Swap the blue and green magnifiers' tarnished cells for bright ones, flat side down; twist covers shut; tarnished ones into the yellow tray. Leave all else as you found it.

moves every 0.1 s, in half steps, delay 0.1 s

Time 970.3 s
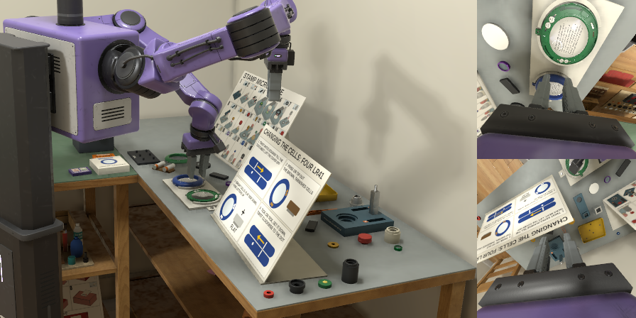C518 R528598692500600500494500600028e511544610 L477665737490597521411500454026e422566767

L470500621490500495500
L470502621490500495500
L468502622490500495500
L468502622490500495500
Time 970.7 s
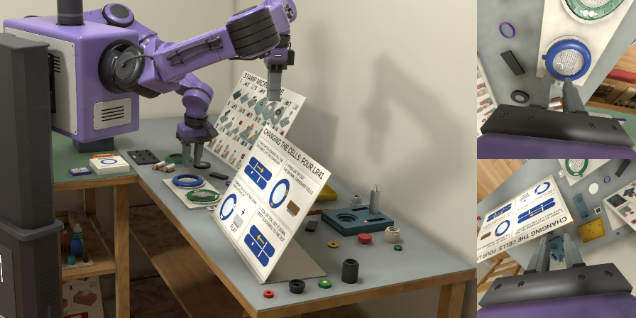C518 R528598692500600500494500600028e511544610 L472665758492599514411500455026e410564780

L469502624489498494500
L471502623489498494500
L471502623490500495500
L470502621492500495500
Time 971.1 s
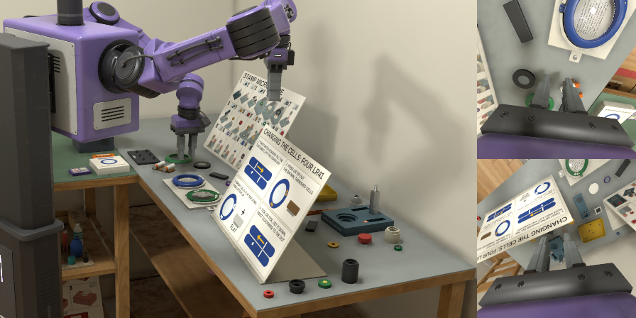C518 R528598692500600500494500600028e511544610 L466665779496600507411500454026e398566788

L470502621492500495500
L470508615492500495500
L477526595492500497500
L483544567495500498500
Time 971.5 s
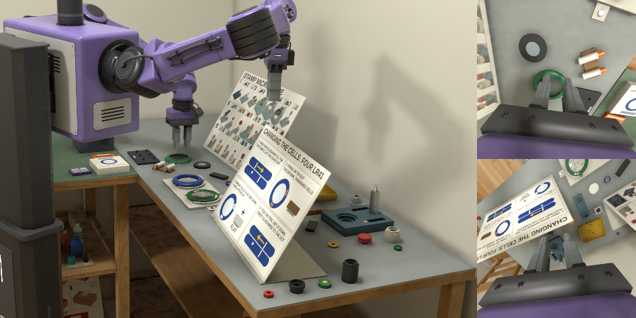C518 R528598692500600500494500600028e511544610 L462666797499600503411500454026e391568792

L490542536
L497524514499500498500
hold
hold
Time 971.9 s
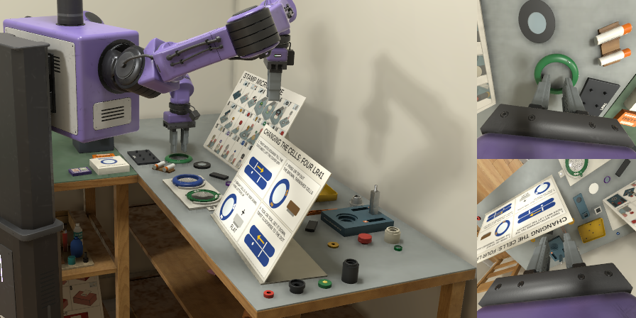C518 R528598692500600500494500600028e511544610 L460672806500600500411500454026e389573793

hold
L500512500
L500524500
L500530500
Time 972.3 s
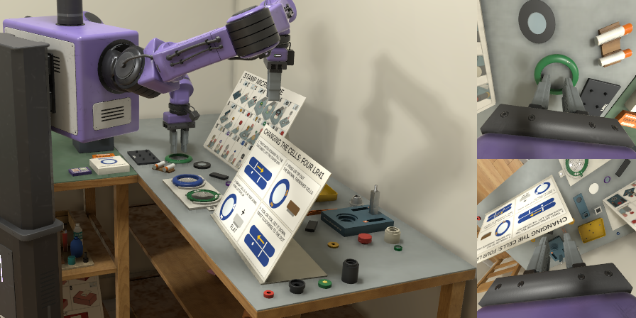C518 R528598692500600500494500600028e511544610 L460672806500600500411500454026e389573793

L500526500
hold
L500508500
L500502500
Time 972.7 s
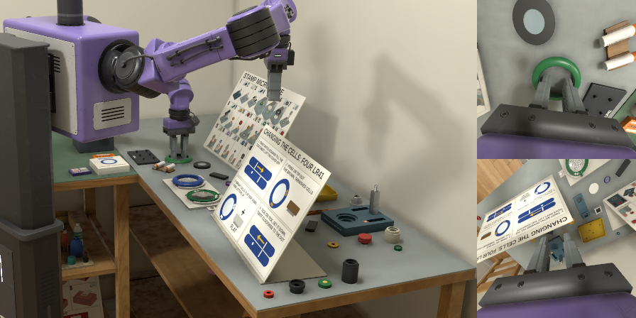C518 R528598692500600500494500600028e511544610 L460677806500600500411500454026e390576792

hold
hold
L500500500500500500516
hold
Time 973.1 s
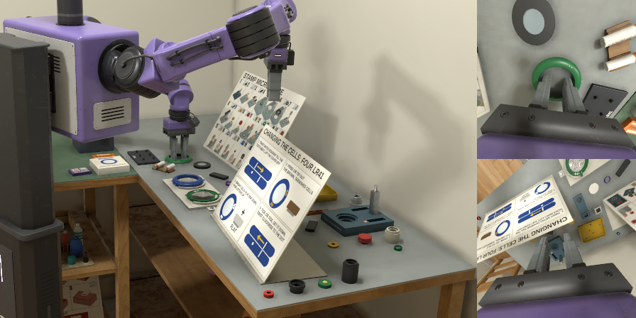C518 R528598692500600500494500600028e511544610 L460677806500600500411500454039e391577792

hold
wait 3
L500464496
L504430488
L511416461
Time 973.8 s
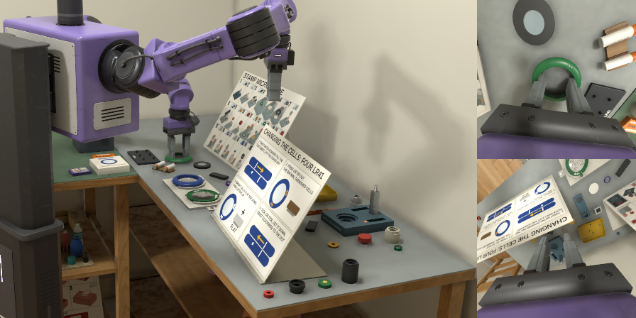C518 R528598692500600500494500600028e511544610 L460673805500600500411500454039e389573793

L519434426
L527462397
L532484383501502502500
L533496376
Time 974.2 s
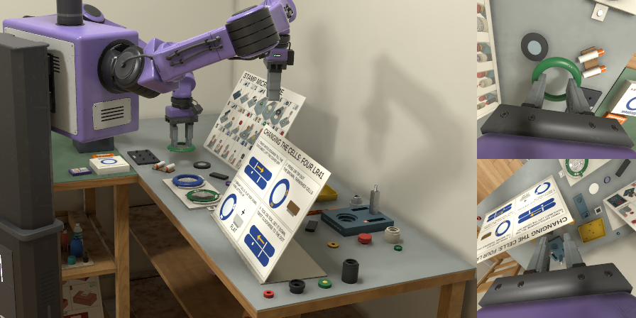C518 R528598692500600500494500600028e511544610 L464664791500600500411500454039e391567792

L533500376500502500500
L532500374498502501500
L532500374
L532498374498502501500
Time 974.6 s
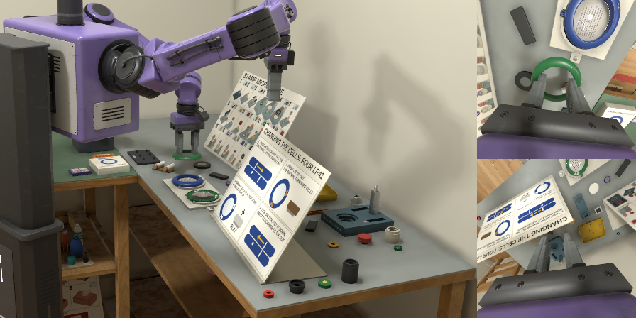C518 R528598692500600500494500600028e511544610 L470664769499600500410500455039e400566787

L533498376499502498500
L533500376
L532500374499502498500
L532500374500502500500
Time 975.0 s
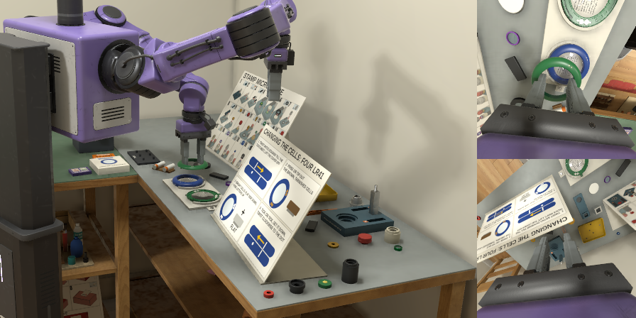C518 R528598692500600500494500600028e511544610 L476664748500600500410500456039e410567780

L532500374e561508437
L533502376500502500500e561510431
L532508383e555516431
L524528407499502498500e545526440
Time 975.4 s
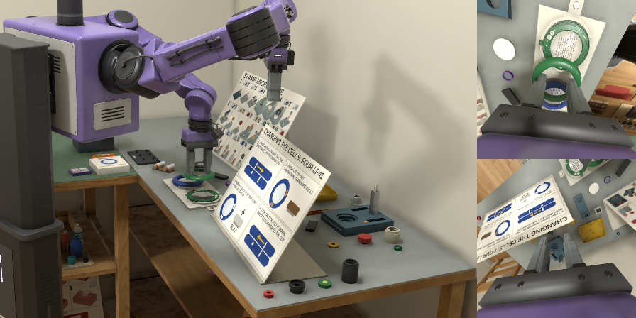C518 R528598692500600500494500600028e511544610 L481664726500600500410500457039e421569768

L516548436
L507544467
hold
hold
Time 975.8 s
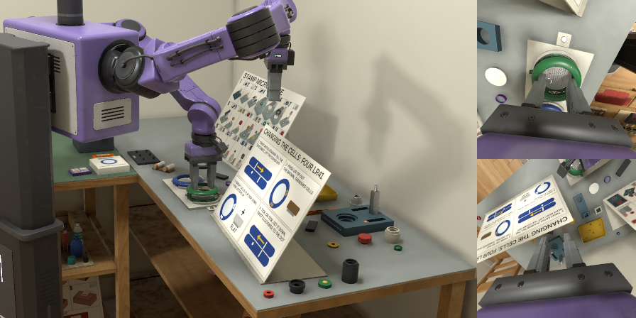C518 R528598692500600500494500600028e511544610 L484671718500600500409500458039e426574762

L500500500
hold
L500500500
L500506500
L501512502
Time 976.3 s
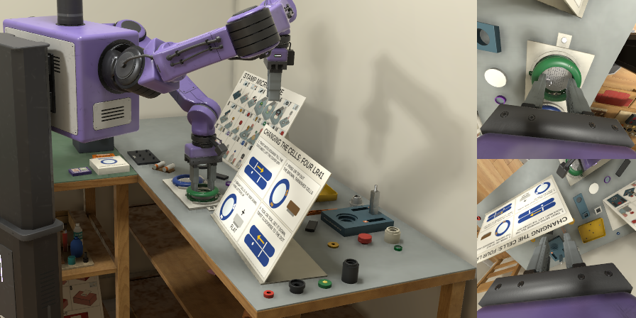C518 R528598692500600500494500600028e511544610 L484671718500600500409500458039e426574762

L501512502
L500508500
L500504500
hold
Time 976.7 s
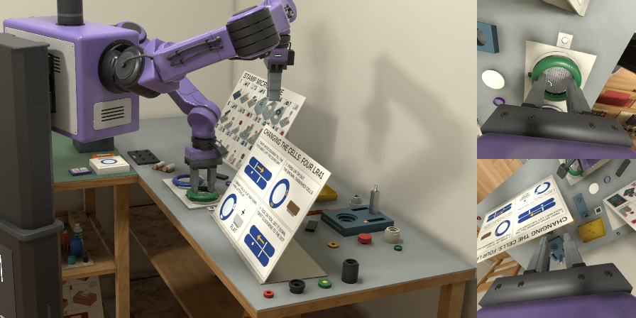C518 R528598692500600500494500600028e511544610 L484673718500600500409500458039e426576762

L500504500
L500504500
L500508500
L500508500
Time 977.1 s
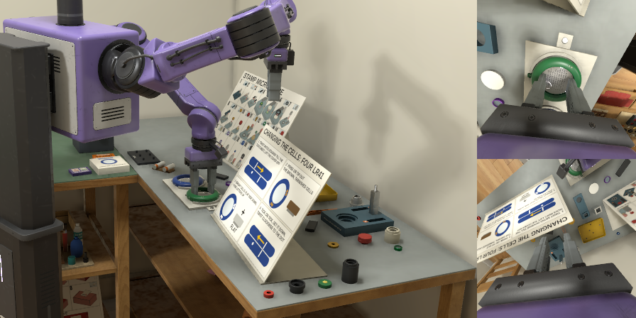C518 R528598692500600500494500600028e511544610 L484674718500600500409500458039e426576761

hold
hold
hold
L500504500500524500500
L500504500500546500500
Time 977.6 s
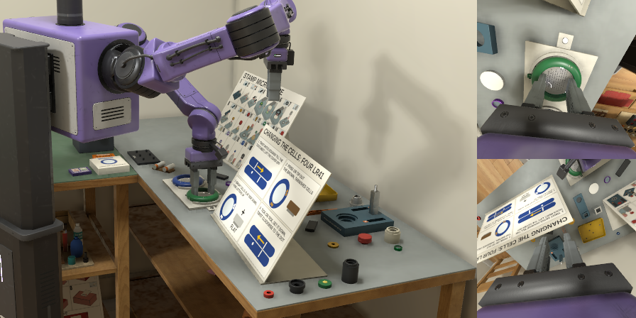C518 R528598692500600500494500600028e511544610 L484674718500600500409500458039e426576761

L500504500500564500500
L500504500500568500500
L500504500500570500500
L500504500500568500500
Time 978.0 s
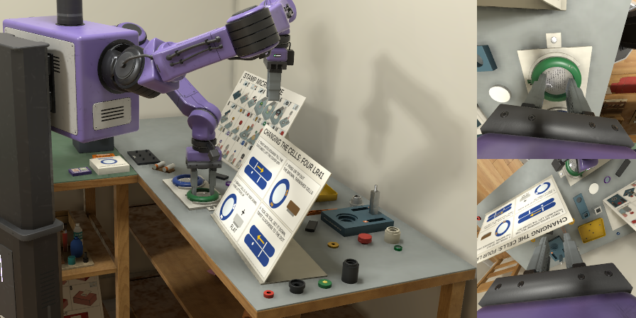C518 R528598692500600500494500600028e511544610 L484674718500600500400500493039e426576761

L500502500500548500500
hold
hold
hold
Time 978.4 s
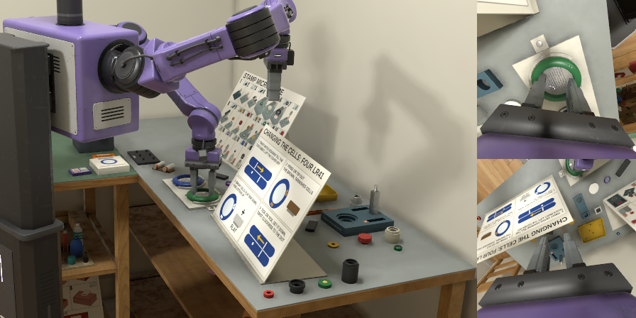C518 R528598692500600500494500600028e511544610 L484674718500600500402500518039e426576761

L500502500500502500500
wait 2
L499502498500502500490
L499502498500502500490
L500502500
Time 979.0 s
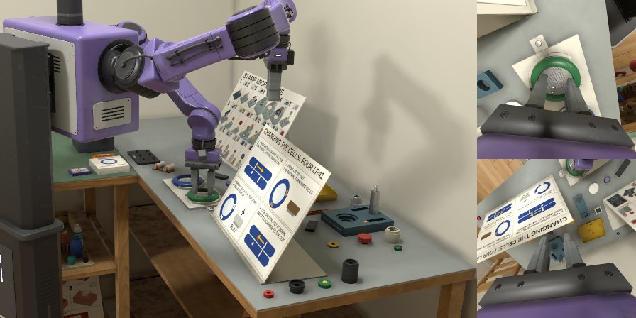C518 R528598692500600500494500600028e511544610 L484675718500600500402500519029e426576761

hold
L500500500
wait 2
L500482500
L500466500
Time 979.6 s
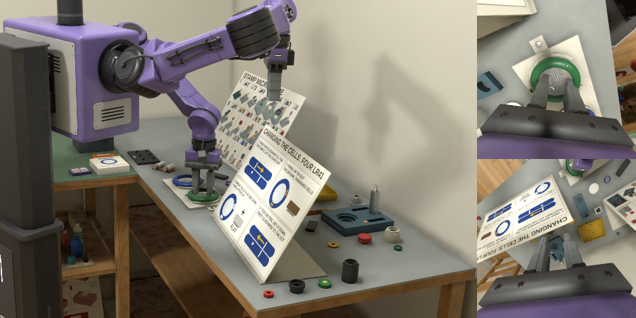C518 R528598692500600500494500600028e511544610 L484674718500600500402500519029e426575761

L500450500
L497450508500498500497
L482462541500494500500
L465480580500490500500
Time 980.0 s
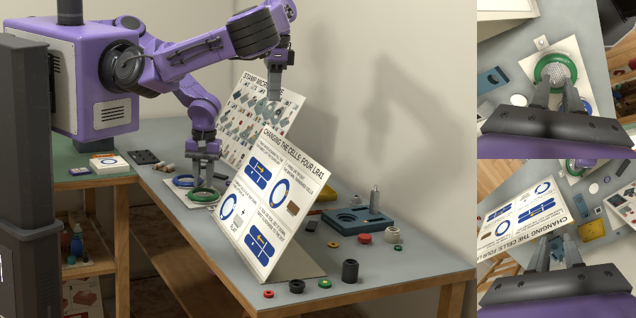C518 R528598692500600500494500600028e511544610 L483666719500600500402500518026e424570764

L451494611501488502500
L448502619501486502500
L450514609501488502500
L458524591500488500500
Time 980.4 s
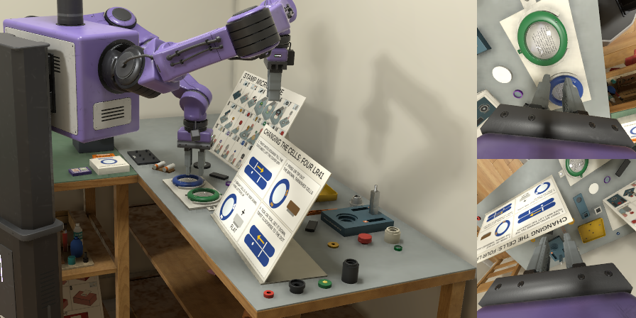C518 R528598692500600500494500600028e511544610 L476666736500600500401500512026e417567773

L473522558
hold
L497504508
hold
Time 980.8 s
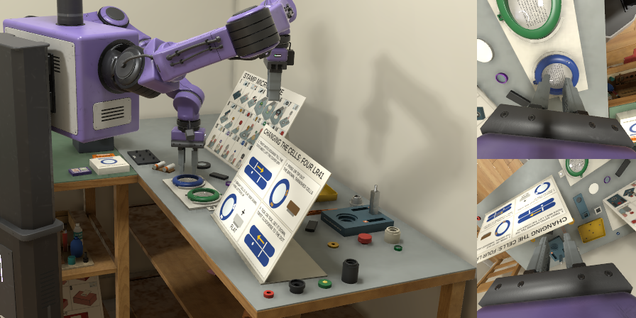C518 R528598692500600500494500600028e511544610 L471669746500600500400500508026e410567780

hold
L500510500
L498522501
L498530501
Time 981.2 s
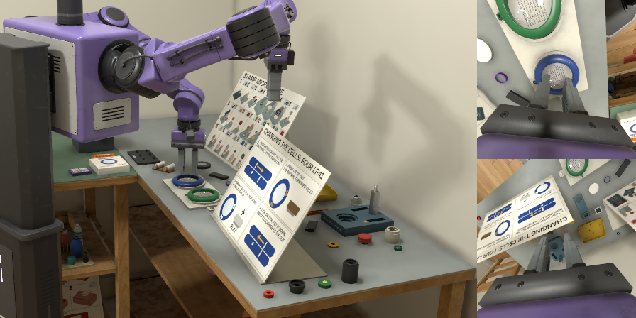C518 R528598692500600500494500600028e511544610 L471670746500600500400500508026e410568780

L498530501
L500520500
hold
hold
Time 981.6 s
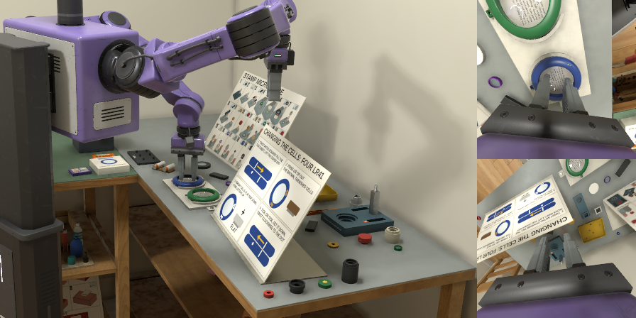C518 R528598692500600500494500600028e511544610 L471674746500600500400500508026e411571779

hold
L500500500500500500516
hold
hold
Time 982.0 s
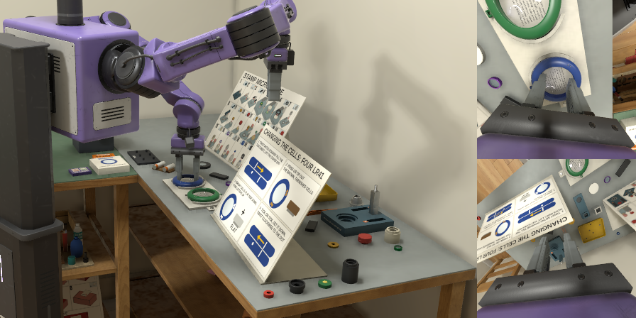C518 R528598692500600500494500600028e511544610 L471674746500600500400500508039e411571779

hold
L500500500500504500500
L500500500500518500500
L500500500500532500500
L500500500500530500500
hold
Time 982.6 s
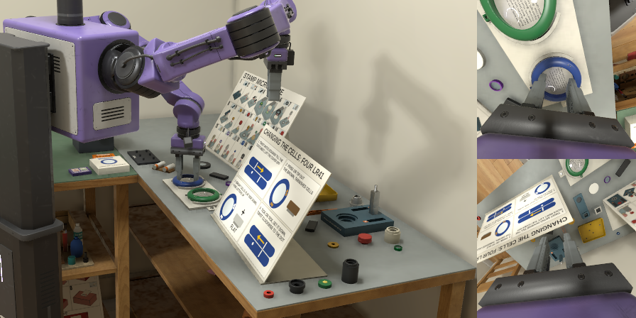C518 R528598692500600500494500600028e511544610 L471674746500600500402500519039e411571779

hold
hold
hold
L499500498500500500490
L499500498500500500490
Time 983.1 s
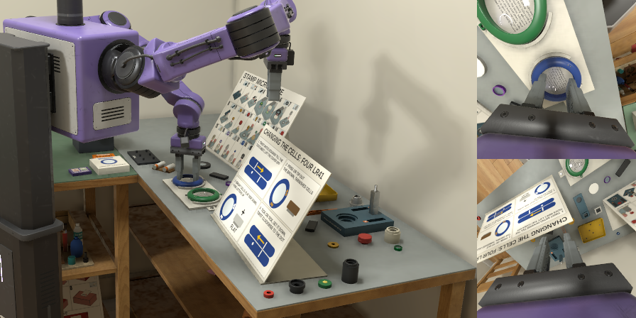C518 R528598692500600500494500600028e511544610 L471674746500600500403500523039e411571779

L500500500500500500490
hold
hold
hold
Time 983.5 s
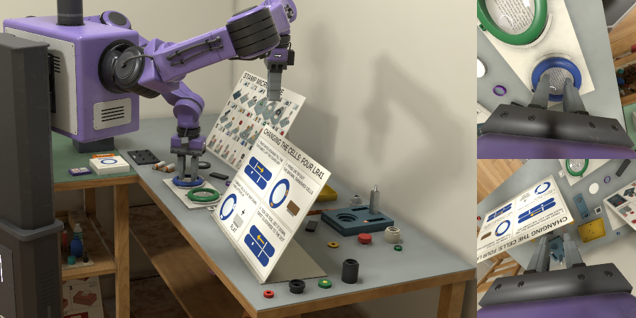C518 R528598692500600500494500600028e511544610 L471674746500600500403500523027e411571779

hold
L500470500
L498440501500500500540
L491414514500496500540
L478412532500492500540
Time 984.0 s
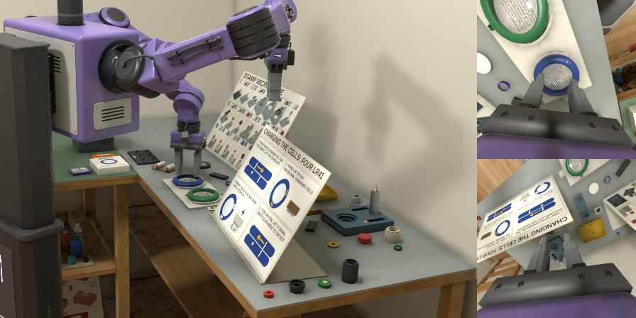C518 R528598692500600500494500600028e511544610 L471666747500600500403500523067e409565781

L459434561498482501519
L444464586498474501500
L431488604499470503500
L429498609501468502500
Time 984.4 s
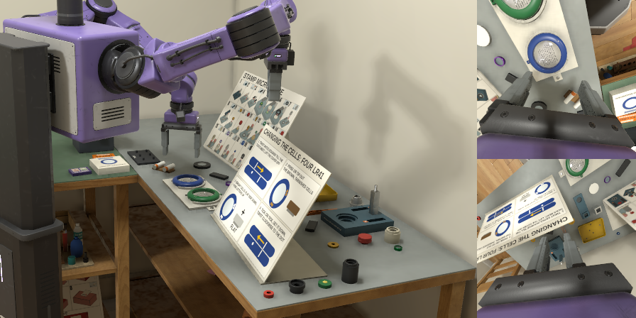C518 R528598692500600500494500600028e511544610 L463658759500600500401500510086e397559788

L426500608501468502500
L428500607500466500500e413488530
L426500608500468500500
L427500610501468502500
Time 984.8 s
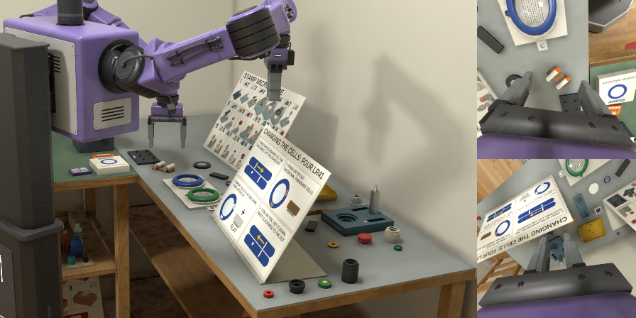C518 R528598692500600500494500600028e511544610 L450658778501600500400501491086e381557794

L426500608501468502500
L428502607501466502500
L431510604500468500500
L435524598500470500500
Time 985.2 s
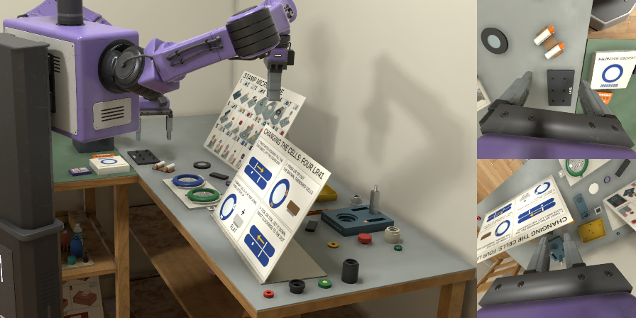C518 R528598692500600500494500600028e511544610 L438658797500600500404500471086e367558796

L450552575501478502500
L466574550501486502500
L482562524
L493534509502496499500
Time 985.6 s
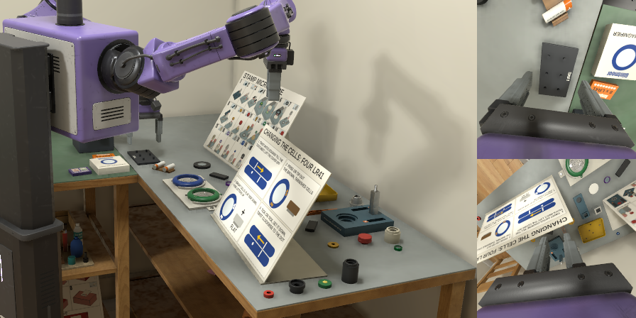C518 R528598692500600500494500600028e511544610 L430668807499600499408499462086e364563797

hold
hold
L500500500
hold
